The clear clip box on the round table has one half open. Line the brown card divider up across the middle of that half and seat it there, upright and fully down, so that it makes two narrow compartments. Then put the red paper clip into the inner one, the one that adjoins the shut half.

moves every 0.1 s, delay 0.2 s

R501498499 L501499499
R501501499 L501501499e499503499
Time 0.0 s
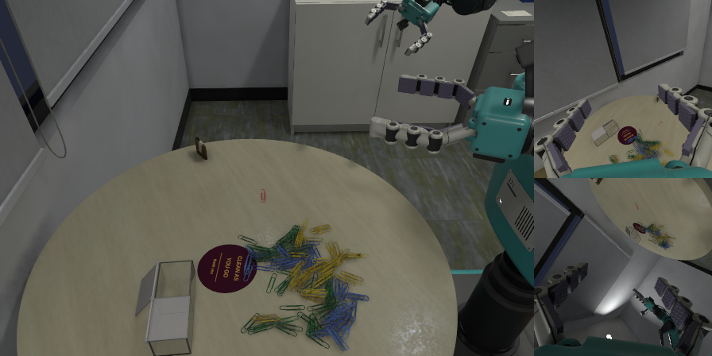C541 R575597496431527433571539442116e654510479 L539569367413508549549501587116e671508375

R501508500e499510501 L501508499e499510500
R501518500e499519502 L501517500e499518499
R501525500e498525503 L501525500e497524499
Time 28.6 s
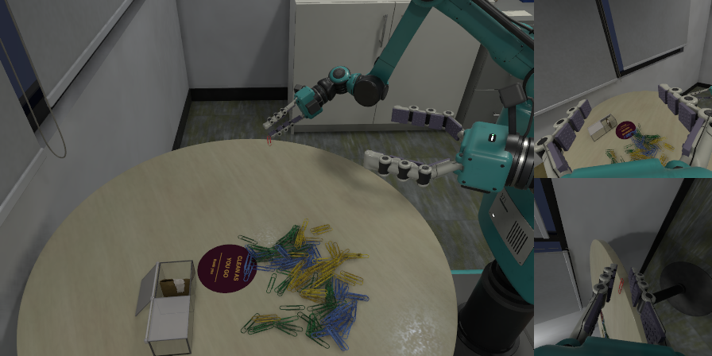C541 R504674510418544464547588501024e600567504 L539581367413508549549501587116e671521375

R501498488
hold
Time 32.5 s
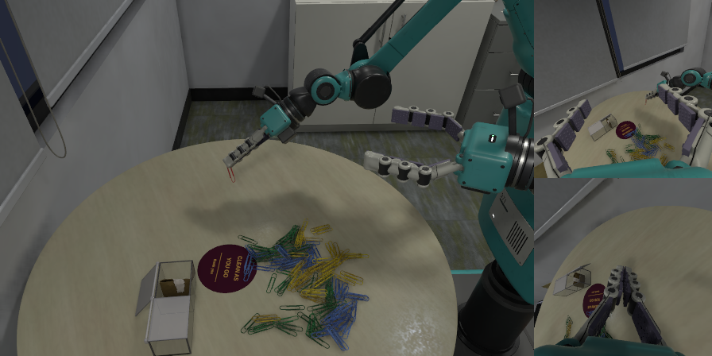C541 R479642429423560479524558578001e607542453 L539581367413508549549501587116e671521375

R476494422525487500500
R476495421523487500500
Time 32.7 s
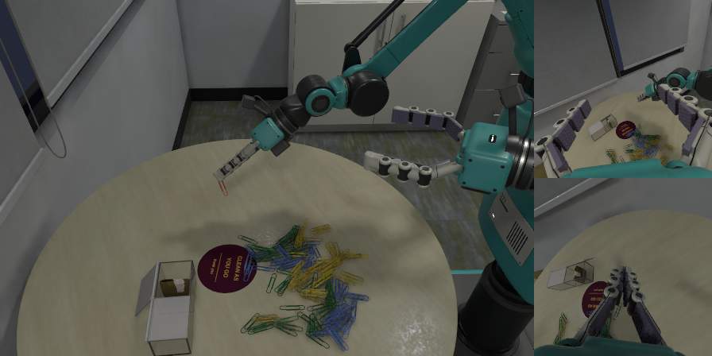C541 R475641416424563483517545588001e606544447 L539581367413508549549501587116e671521375

R477496422522488499500
R478500424519489499500
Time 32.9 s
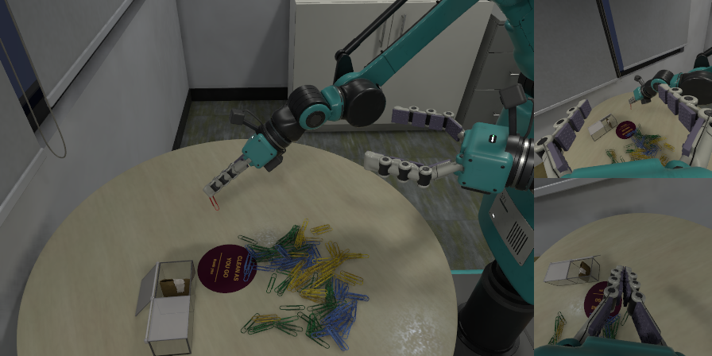C541 R471640403425565487510531594001e604548440 L539581367413508549549501587116e671521375

R479503429517490499500
R481509438513492500500
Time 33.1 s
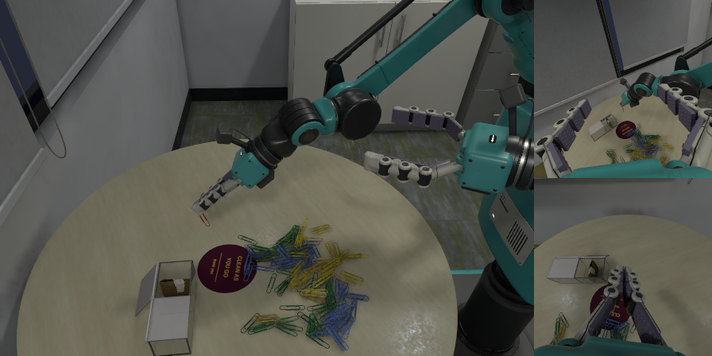C541 R467640390427567490504518598001e601553434 L539581367413508549549501587116e671521375

R484512448509494500500
R488515461
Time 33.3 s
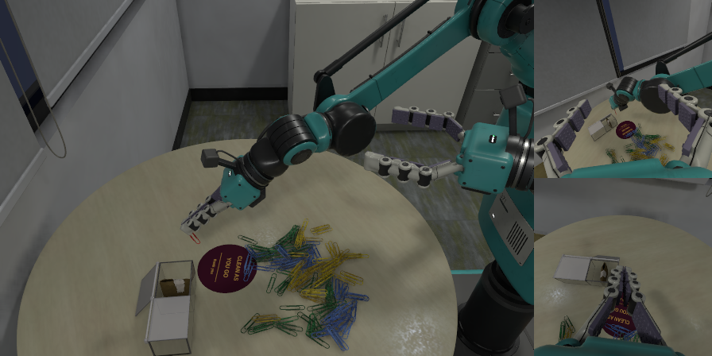C541 R463640377428569493498508600001e598561427 L539581367413508549549501587116e671521375

R492515471
R496511484500499501500
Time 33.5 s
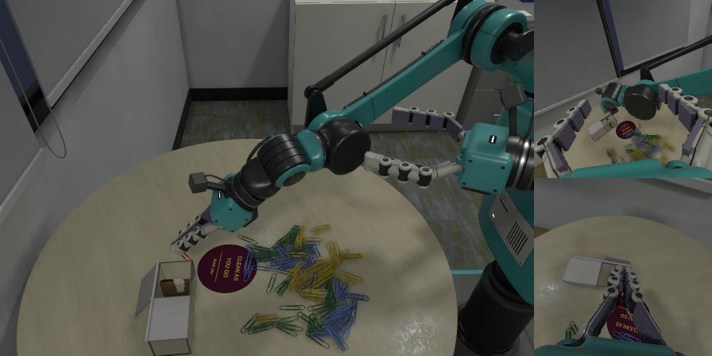C541 R460642368428570495494501600001e595570422 L539581367413508549549501587116e671521375

R499505492
hold
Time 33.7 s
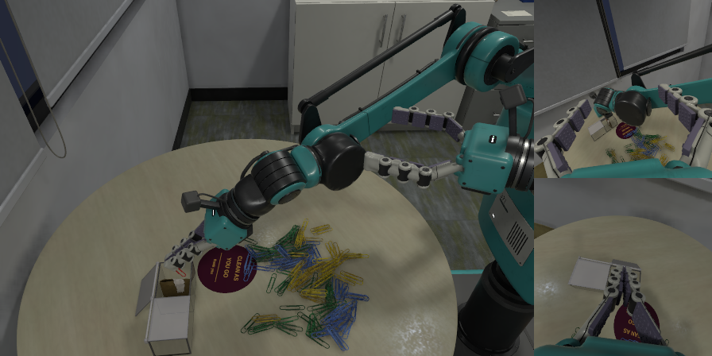C541 R458645362428570495493500600001e593577419 L539581367413508549549501587116e671521375

hold
hold
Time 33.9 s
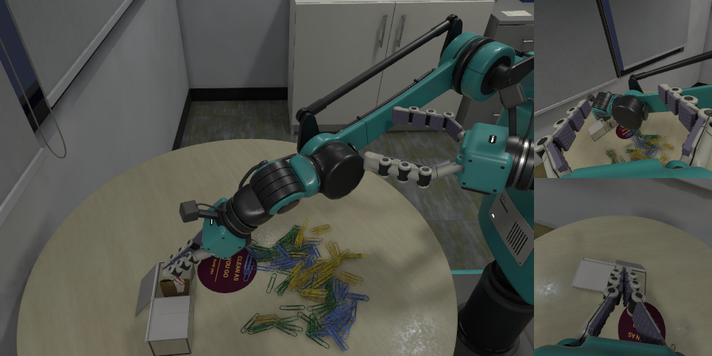C541 R458647360428569495493500600001e593580417 L539581367413508549549501587116e671521375

hold
hold
R501498502
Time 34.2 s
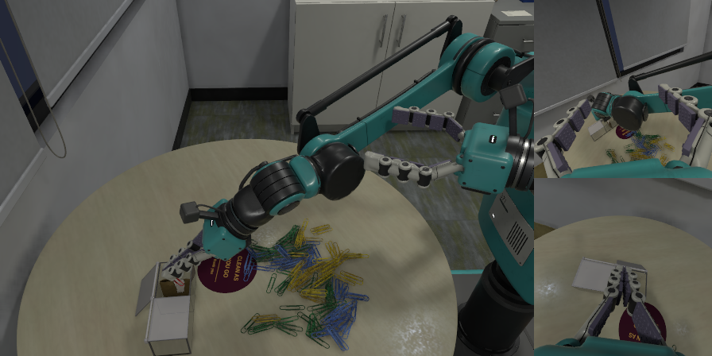C541 R458647360428569495492500600001e593580417 L539581367413508549549501587116e671521375

R500498503
hold
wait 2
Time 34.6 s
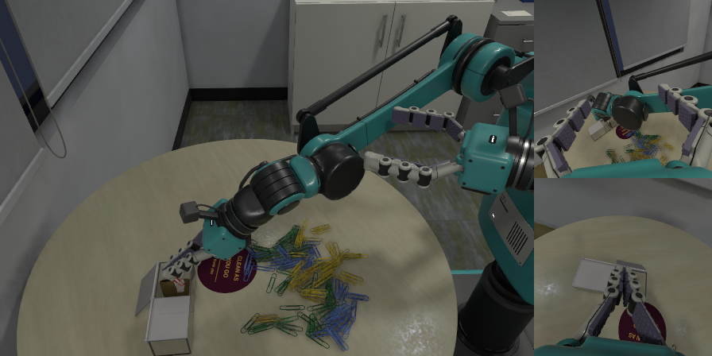C541 R458647360428569495492500600001e593580417 L539581367413508549549501587116e671521375

hold
R501505502
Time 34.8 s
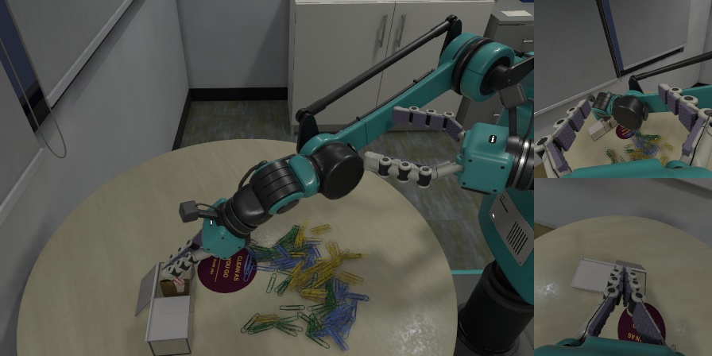C541 R457647360428569495492500600001e593580418 L539581367413508549549501587116e671521375

R500512502500500499500
R500519502
R500520501
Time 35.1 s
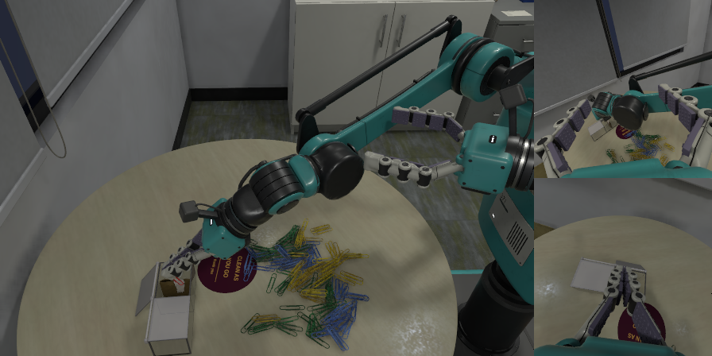C541 R457647361428569495492500600001e593580418 L539581367413508549549501587116e671521375

R501518501
R502513501500500500510
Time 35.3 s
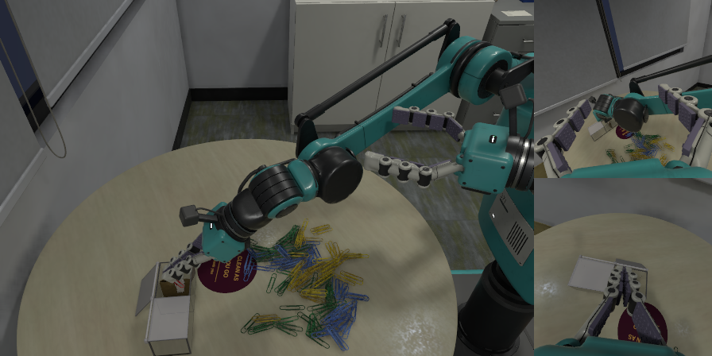C541 R457650361428570495492500600001e592582417 L539581367413508549549501587116e671521375

R502507501500500500507
hold
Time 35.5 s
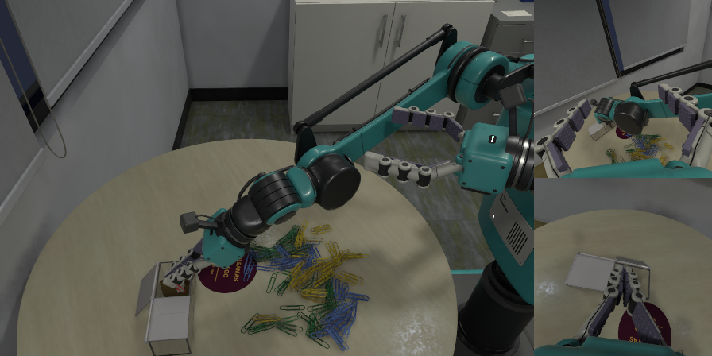C541 R457654361429570495492500600001e592584417 L539581367413508549549501587116e671521375

hold
hold
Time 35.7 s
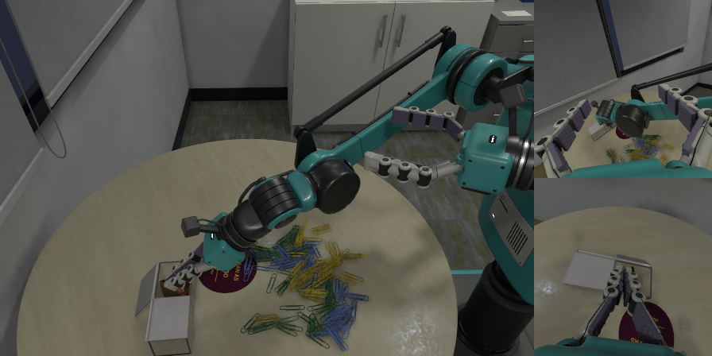C541 R457656361428570495492500600007e591585417 L539581367413508549549501587116e671521375

hold
hold
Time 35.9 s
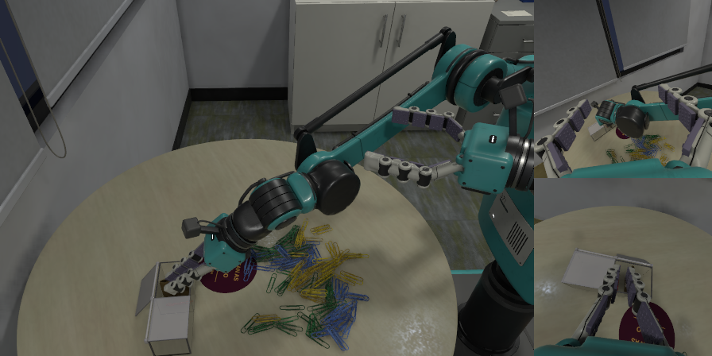C541 R457656361428570495492500600013e591585417 L539581367413508549549501587116e671521375

R508491502
R515484505499499500505
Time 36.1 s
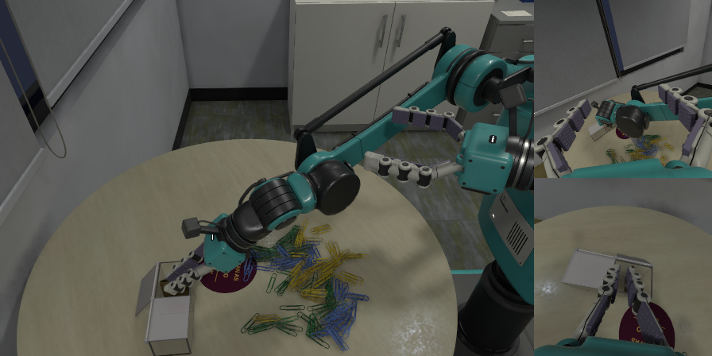C541 R457656361429570495492500600013e591585417 L539581367413508549549501587116e671521375

R524475513
R529470524500498498513
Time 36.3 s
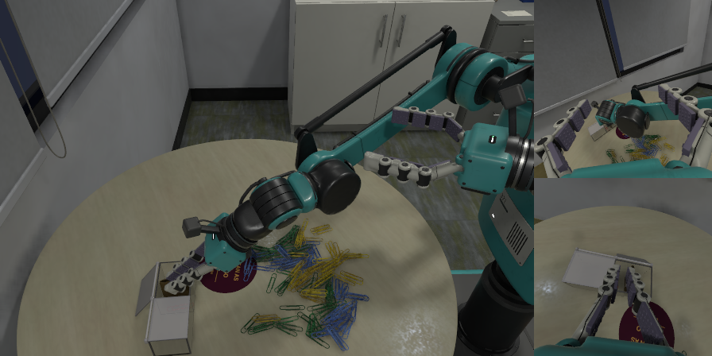C541 R458655361429570495492500600013e592584417 L539581367413508549549501587116e671521375

R528470537501496496500
R523474546501494494507
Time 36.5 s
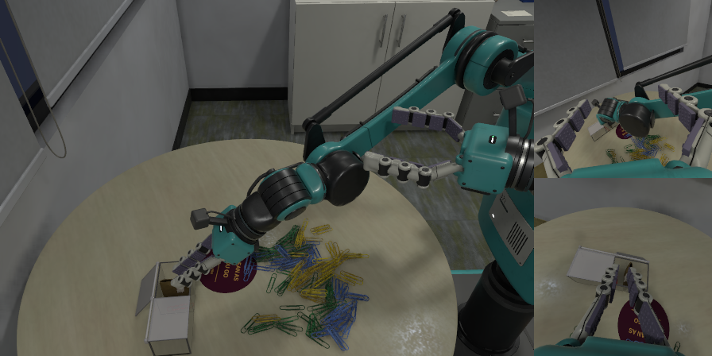C541 R462651363429570494492500600021e594577418 L539581367413508549549501587116e671521375

R518478551501493492500
R515482551501492492505
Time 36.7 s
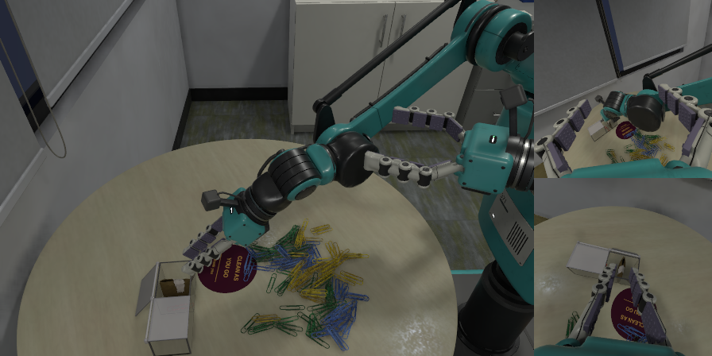C541 R467647369430571493489500599029e597568421 L539581367413508549549501587116e671521375

R513484546501493493500
R511486539500494495503
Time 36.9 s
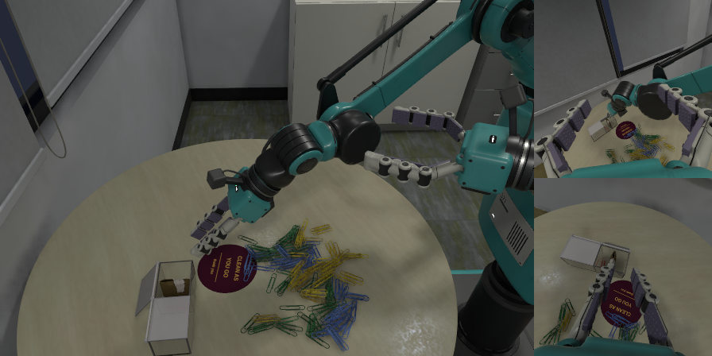C541 R469644377434574490485500599035e599560427 L539581367413508549549501587116e671521375

R509489530500496496500
R507492523
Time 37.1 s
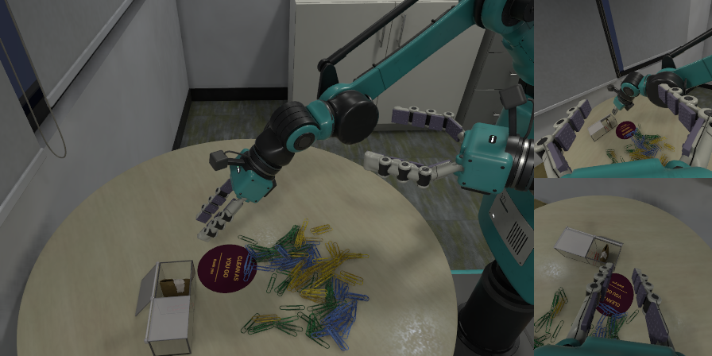C541 R471641384437577488481500598039e601555431 L539581367413508549549501587116e671521375

R505494515
hold
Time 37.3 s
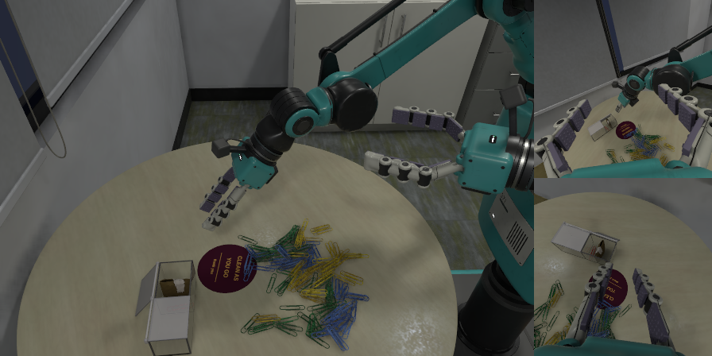C541 R473640389439578486479501598040e602552435 L539581367413508549549501587116e671521375

hold
R501498501
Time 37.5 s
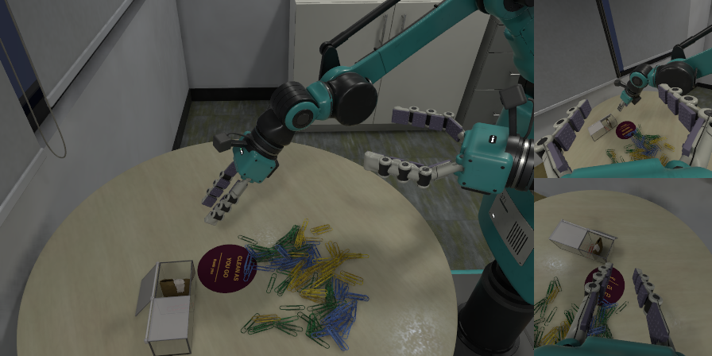C541 R473639392440578486478501598040e603550436 L539581367413508549549501587116e671521375

hold
hold
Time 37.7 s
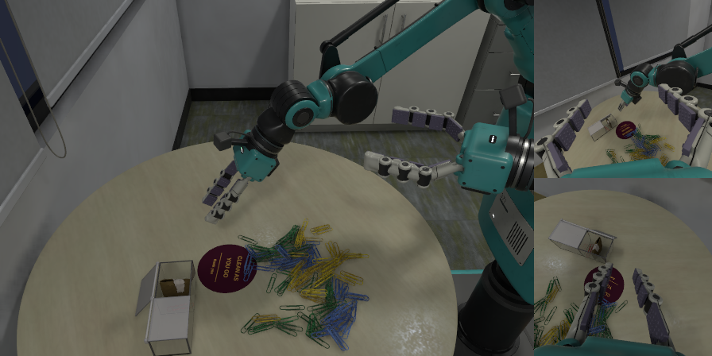C541 R473639392440579486478501598040e603550437 L539581367413508549549501587116e671521375

hold
hold
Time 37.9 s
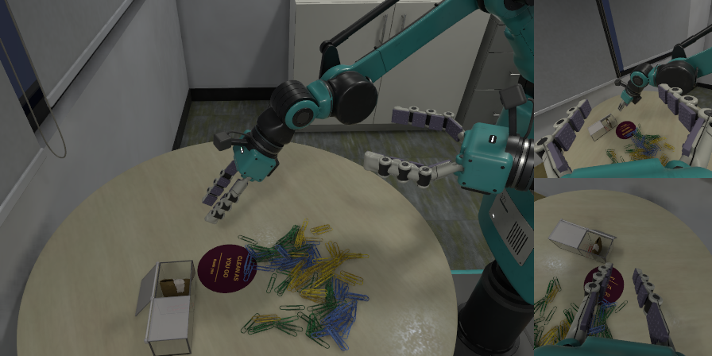C541 R473639392440579486478501598040e603550437 L539581367413508549549501587116e671521375

hold
R501498500
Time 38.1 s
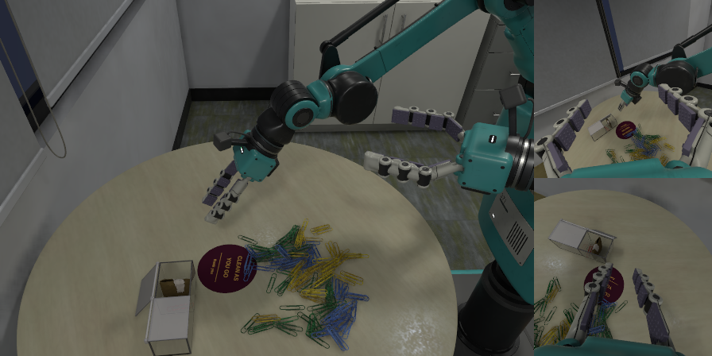C541 R473639392440579486478500598040e603550436 L539581367413508549549501587116e671521375

hold
hold
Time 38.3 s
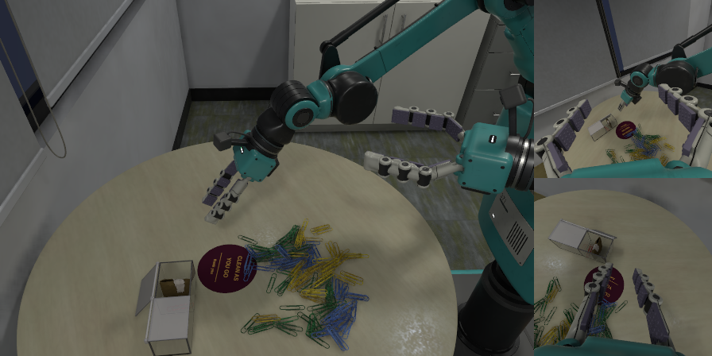C541 R473639392440579486478500598040e603550436 L539581367413508549549501587116e671521375

done
